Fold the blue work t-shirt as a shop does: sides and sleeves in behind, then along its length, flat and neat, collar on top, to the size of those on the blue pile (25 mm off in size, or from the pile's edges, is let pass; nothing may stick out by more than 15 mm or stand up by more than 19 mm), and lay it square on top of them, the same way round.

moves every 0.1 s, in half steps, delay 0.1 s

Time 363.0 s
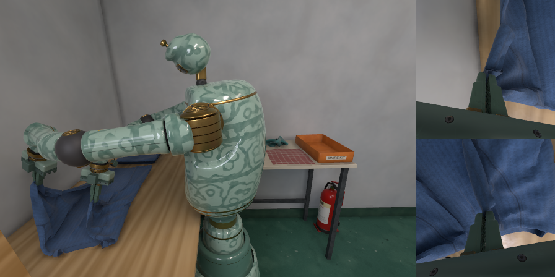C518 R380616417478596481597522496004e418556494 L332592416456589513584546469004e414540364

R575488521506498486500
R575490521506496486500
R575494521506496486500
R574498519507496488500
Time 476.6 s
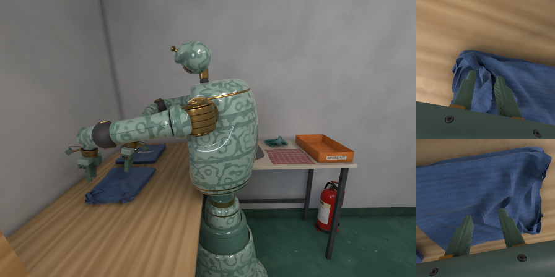C518 R389613479476597499497499400039e424542547 L354614461483598505503495600029e411544405

R471504595502500499500 L514498515505500502500
R472510592502500499504 L516498514507500501497
R469516591e528504553 L516500514507500501500
R468522589e528508547 L516500514506500504500
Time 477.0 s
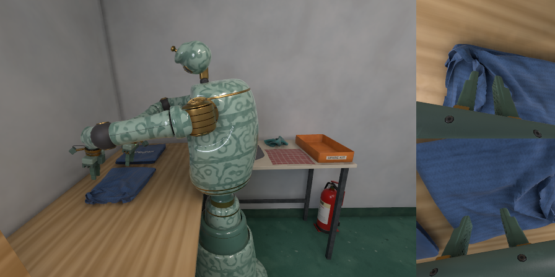C518 R383613499476597501497500400044e430542560 L357613465482598509503491600023e411544403

R471526581e526512539 L515498513506500504500
R475524571 L512498512505500502497
R481518552 L508500507
R488514535 L507500505501500502500
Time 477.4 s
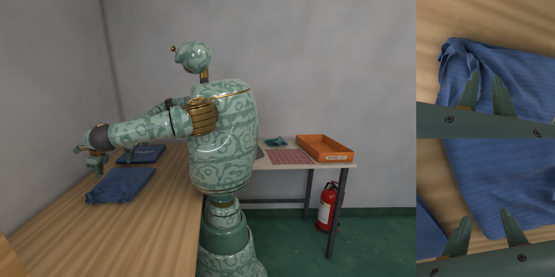C518 R377619516476597501497500400044e435545569 L360614467480597513503487599020e412545401

R494508519
L503498501
R500498500
hold
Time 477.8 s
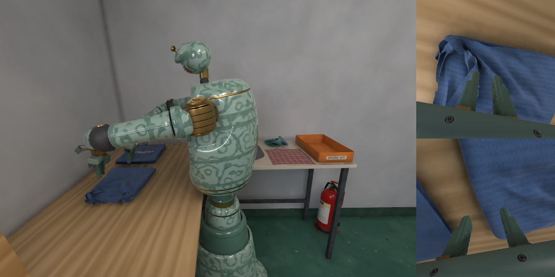C518 R375621521476597501497500400044e436546570 L360614468479597514503487599020e412545400

hold
hold
hold
R501498497
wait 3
R496528500
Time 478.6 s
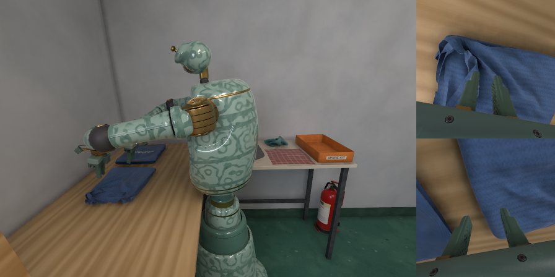C518 R375621520476597501497500400044e436546570 L360614468479597514503487599020e412545400

R490558503
R490572503
R495564503501500502493
R501538502
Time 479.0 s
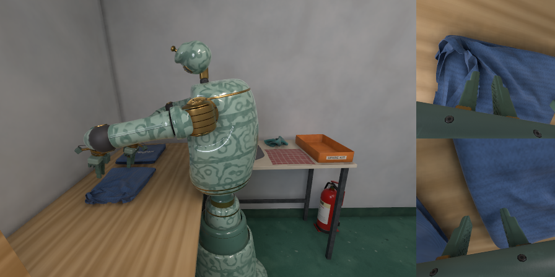C518 R373630521476597501497500400044e436551567 L360614468479597514503487599020e412545400

R503512501498500501493
R501500502
R502500504500500500493
hold
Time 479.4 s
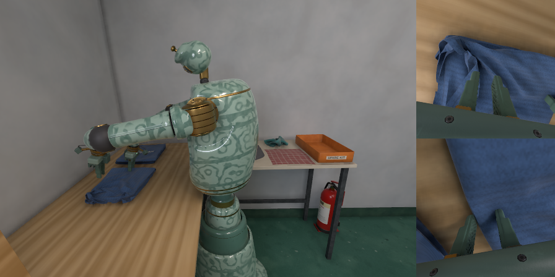C518 R373635521476597500497500400030e436554566 L360614468479597514503487599020e412545400

R501498502500500500494
R501498502
R502498504500500500493
hold
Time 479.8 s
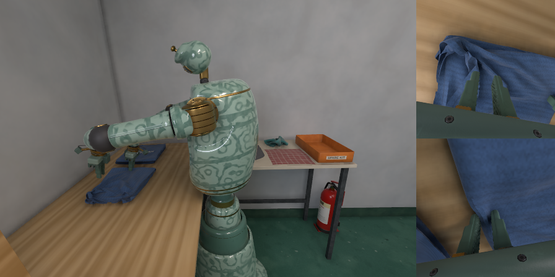C518 R373635521476597501497500400018e436554567 L360614468479597514503487599020e412545400

R501500502500500500494
R501500502500500500494
R502500504
hold
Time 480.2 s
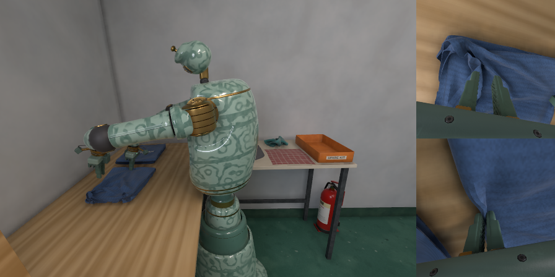C518 R374635522476597500497500400006e436554567 L360614468479597514503487599020e412545400

R500500504
R500500504500500500490
hold
hold
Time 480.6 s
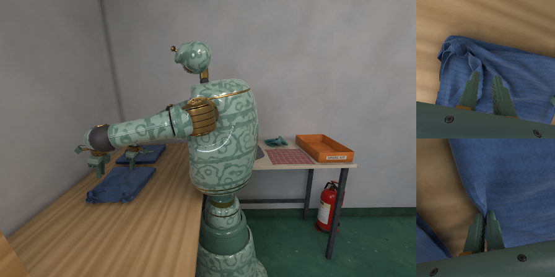C518 R373635523476597500497500400005e437554567 L360614468479597514503487599020e412545400

hold
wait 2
L481510503502500504494
L458524505503498510487
L442542509504496513500
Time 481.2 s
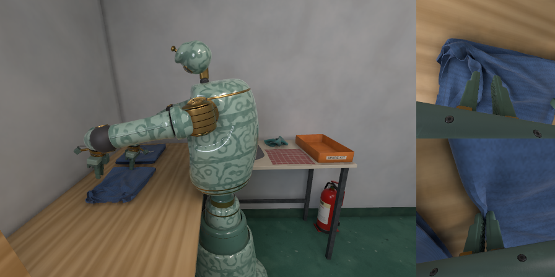C518 R374635523476597500497500400005e437554568 L358615468478596515503486599005e412546401

L438558510504496518495
L453572508503498516500
L471578505504500512500
L486572503501500506500
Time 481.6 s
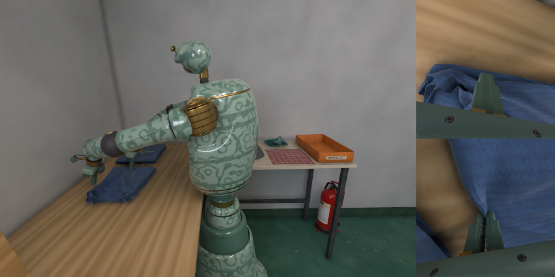C518 R373635523476597500497500400005e437554568 L347628470468593517503483599000e414554410

L494558501
L498532501
L500512500
hold
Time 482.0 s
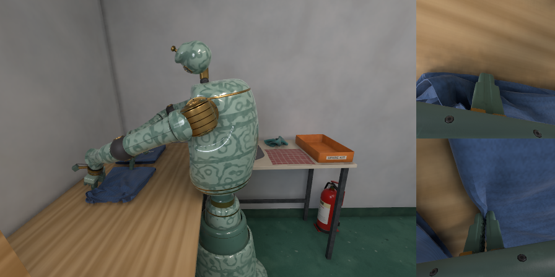C518 R374635523476597500497500400005e437554568 L346637471466593517503483598000e417561418

R500500500
hold
R500498504
R500494509
R501492515
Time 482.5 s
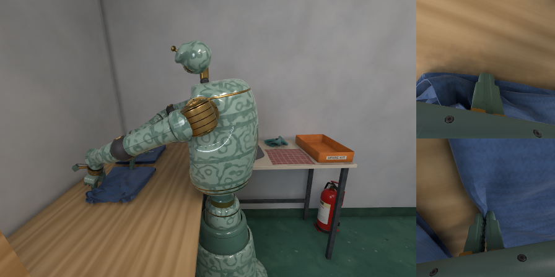C518 R374635523476597500497500400005e437554568 L346637471466593517503483598000e417561418

R500492518
R501494520
R501496520
R500498513
